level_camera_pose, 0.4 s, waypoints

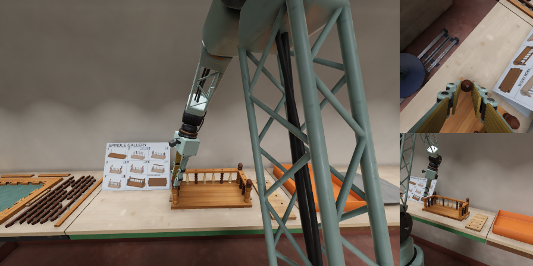R -122 456 562, -27 96 -9, -52 -6 85, 27. Base. Head -21 20. Camera 1482, 0 34 94, 100 0 0
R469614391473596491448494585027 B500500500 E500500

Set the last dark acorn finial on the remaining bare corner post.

R469614391473596491448494585000
